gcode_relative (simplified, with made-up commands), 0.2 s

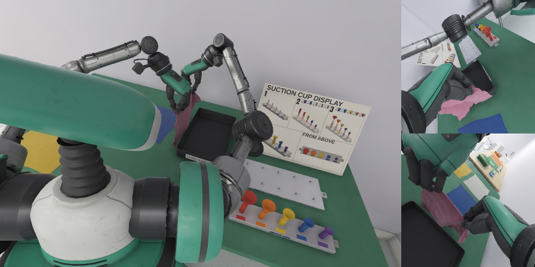R 593 -190 211, 0 0 -100, 7 100 0, 0, tips 16 36 125, 22 50 125, 4 50 127, -13 47 122, -28 49 109. L 449 -146 214, 1 0 -100, 32 95 0, 0, tips 14 -36 125, 20 -50 126, 4 -49 127, -12 -47 122, -28 -49 109. Base. Camera -119 -159 619, 74 -11 -67, -4 -99 11

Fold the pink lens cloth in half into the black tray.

T1 G91 G1 X-5.4 Y-14.4 Z-12.2 A0.0 B0.0 C0.0 S0.4
T2 G91 G1 X-4.8 Y-16.1 Z-11.0
